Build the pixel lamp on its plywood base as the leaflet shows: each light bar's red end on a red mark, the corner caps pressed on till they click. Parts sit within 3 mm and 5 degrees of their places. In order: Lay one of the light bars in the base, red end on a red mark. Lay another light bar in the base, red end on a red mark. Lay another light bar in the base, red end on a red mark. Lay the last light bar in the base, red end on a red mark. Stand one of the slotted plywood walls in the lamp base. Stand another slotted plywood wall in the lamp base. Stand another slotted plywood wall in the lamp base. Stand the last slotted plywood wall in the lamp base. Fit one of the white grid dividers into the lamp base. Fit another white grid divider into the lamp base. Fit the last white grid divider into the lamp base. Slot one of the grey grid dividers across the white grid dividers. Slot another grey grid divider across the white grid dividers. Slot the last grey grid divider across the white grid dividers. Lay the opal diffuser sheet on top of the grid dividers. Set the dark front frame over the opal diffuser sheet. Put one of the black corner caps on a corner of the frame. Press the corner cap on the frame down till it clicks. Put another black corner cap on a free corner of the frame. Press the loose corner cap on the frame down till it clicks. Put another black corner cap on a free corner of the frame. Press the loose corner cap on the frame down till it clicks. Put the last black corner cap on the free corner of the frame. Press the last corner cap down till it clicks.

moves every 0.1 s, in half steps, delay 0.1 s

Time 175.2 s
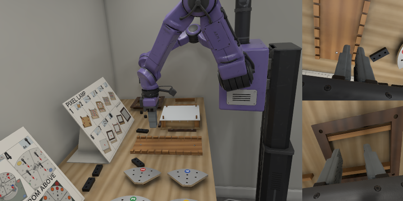C519 R487613596500600500402500518040e563525606 L494605465500600500483500401012e537488427

B552500500
B543500500
B532500500
B521500500
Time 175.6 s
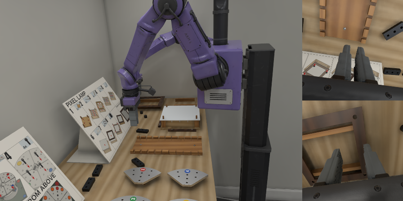C519 R465613604501600500402501518040e543525614 L472606473500600500483500402012e517488434

B510500500
hold
hold
hold
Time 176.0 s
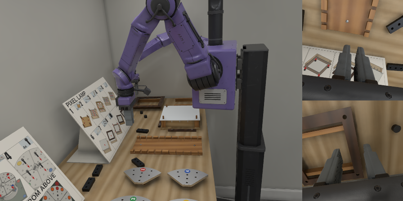C519 R462613606500600500402500518040e538525615 L469605474500600500483500402012e511488436

hold
hold
R502520501
R504540501
